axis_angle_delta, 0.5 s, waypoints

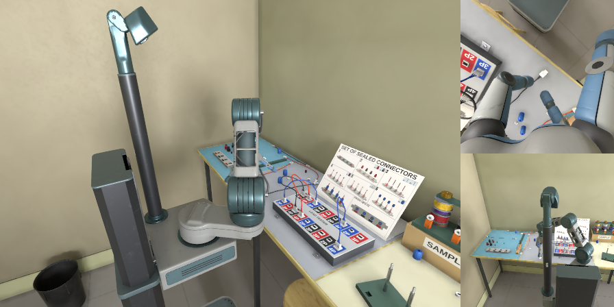R 412 240 130, 2 -1 -100, 18 98 -1, 25, tips 0 -22 158, 124 0 138, 0 22 158, -124 0 138. Base. Camera -129 -678 731, 39 83 -40, 89 -45 -5

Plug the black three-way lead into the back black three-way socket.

position: 1.0 2.3 -8.9; rotation: 0.32 0.51 -0.80 1.8; gripper: 2.5; thumb: 0.0 0.0 0.0; index: 0.0 0.0 0.0; middle: 0.0 -0.1 -0.1; ring: 0.0 0.0 0.0
base: 0.0 0.0 0.0
